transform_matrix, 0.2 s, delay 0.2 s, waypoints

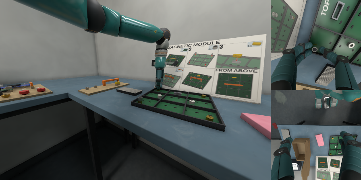R 290 -150 1085, 0 0 -100, 0 100 0, 126, tips 0 -75 146, 12 74 147, -12 74 147. L 637 200 833, 0 1 -100, -96 -27 0, 18, tips 0 18 145, 12 -17 146, -12 -18 146. Base. Head 33 16. Camera 172 50 942, 81 52 -27, 54 -84 0
right matrix: -1.000 0.000 0.002 0.290 0.000 1.000 0.000 -0.150 -0.002 0.000 -1.000 1.085; gripper: 0.126; thumb: 0.000 -0.075 0.146; index: 0.012 0.074 0.147; middle: -0.012 0.074 0.147
left matrix: 0.271 -0.963 0.003 0.637 -0.963 -0.271 0.006 0.200 -0.005 -0.004 -1.000 0.833; gripper: 0.018; thumb: 0.000 0.018 0.145; index: 0.012 -0.017 0.146; middle: -0.012 -0.018 0.146
base: 0.000 0.000 0.000
head: 0.569 0.273

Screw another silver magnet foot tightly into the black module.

right matrix: -1.000 0.000 0.001 0.290 0.000 1.000 0.000 -0.150 -0.001 0.000 -1.000 1.085
left matrix: 0.932 -0.364 0.004 0.640 -0.364 -0.932 0.004 0.199 0.002 -0.005 -1.000 0.832; gripper: 0.020; index: 0.012 -0.019 0.146
head: 0.566 0.272
